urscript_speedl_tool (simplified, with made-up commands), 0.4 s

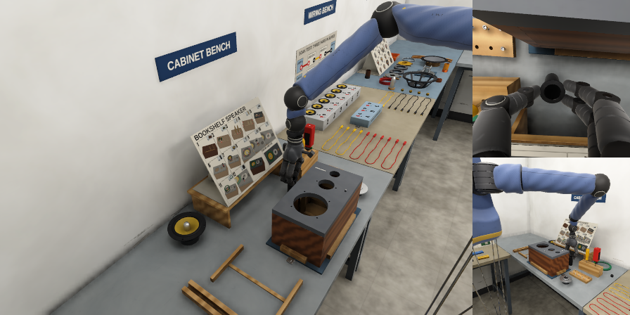R 195 800 1021, -1 100 0, -61 0 -79, 38, tips 0 -30 176, 15 31 178, -15 30 178. Base. Camera 890, -3 56 83, 100 6 0

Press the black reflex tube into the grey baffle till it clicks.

speedl(in_tool([-0.001, 0.001, -0.051, 0.00, 0.00, 0.00]), a=5)
rq_move(216)
set_thumb([0.000, 0.000, 0.000])
set_index([0.000, -0.004, -0.001])
set_middle([0.000, -0.004, -0.001])
set_base([0.000, 0.000, 0.000])
